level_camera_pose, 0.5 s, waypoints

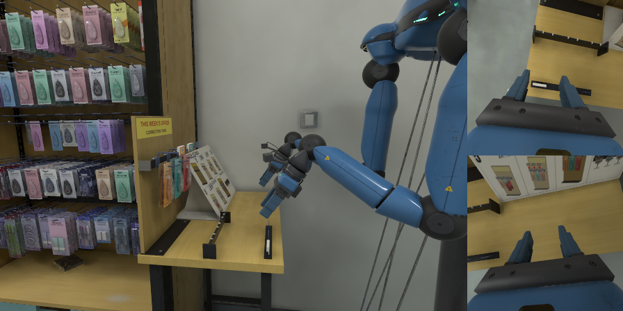R 127 281 1110, -57 82 9, 15 -1 99, 52. L 92 268 730, -57 82 8, 15 0 99, 60. Base. Camera 410, 0 14 99, 100 2 0
R532570527443582509515499599052 L523567432443582508515500599060 B500500500

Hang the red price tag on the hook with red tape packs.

R532570528 L526587431444582508515500599060
